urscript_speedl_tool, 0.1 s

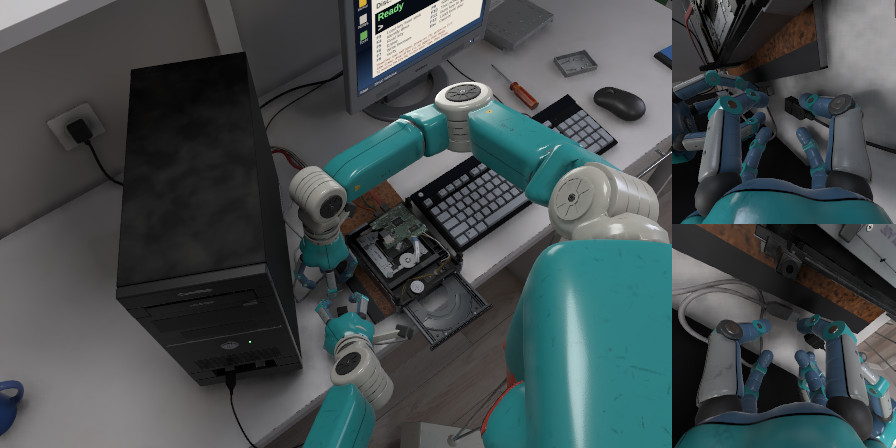R -76 896 448, -1 98 -20, 24 -19 -95, 42, tips 0 -28 123, 28 0 123, 0 28 123, -28 0 123. L -48 904 384, -15 65 75, 78 54 -31, 48, tips 0 30 123, 31 0 123, 0 -31 123, -31 0 123. Camera 937, -6 84 53, 100 7 0

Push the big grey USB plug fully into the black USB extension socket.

speedl(in_tool([-0.007, -0.019, -0.001, 0.11, 0.08, -1.12]), a=5) # right
rq_move(169) # right
set_thumb([0.000, 0.000, 0.000]) # right
set_index([0.000, 0.000, 0.000]) # right
set_middle([0.000, 0.000, 0.000]) # right
set_ring([0.000, 0.000, 0.000]) # right
speedl(in_tool([0.008, -0.008, 0.021, 0.00, 0.00, 0.00]), a=5) # left
rq_move(158) # left
set_thumb([0.000, 0.000, 0.000]) # left
set_index([0.000, 0.000, 0.000]) # left
set_middle([0.000, 0.000, 0.000]) # left
set_ring([0.000, 0.000, 0.000]) # left
